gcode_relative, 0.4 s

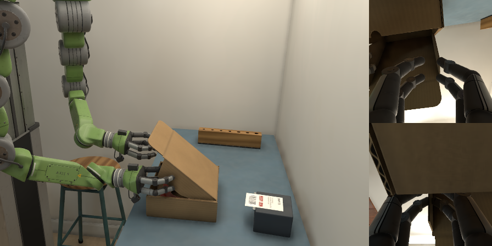R 487 -84 129, 100 -4 5, 4 100 5, 0, tips 19 -8 146, 18 5 146, -18 7 146, -18 -7 146. L 388 115 148, 99 5 -12, -3 99 16, 20, tips 18 18 147, 18 -18 147, -18 -18 147, -18 19 147. Base. Camera 640 -1011 670, -12 93 -35, 99 13 3

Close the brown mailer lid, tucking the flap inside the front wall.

T2 G91 G1 X-23.1 Y-19.4 Z33.6 A11.6 B11.1 C-2.2 S40.0
T2 M100 (thumb) 0.0 7.0 0.0
T2 M100 (index) 0.0 -7.0 0.0
T2 M100 (middle) 0.0 -6.9 0.0
T2 M100 (ring) 0.0 7.1 0.1
